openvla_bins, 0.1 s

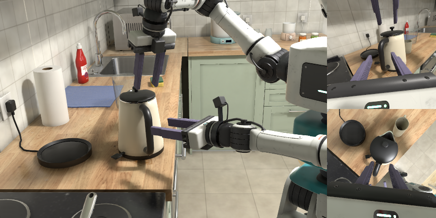R -52 -79 1076, -15 82 56, 86 -17 48, 51. L 1 51 1026, -75 -7 66, 65 -30 70, 64. Camera 572, -4 -93 -36

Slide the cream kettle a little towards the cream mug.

133 139 122 131 116 126 102 139 127 120 128 128 128 128
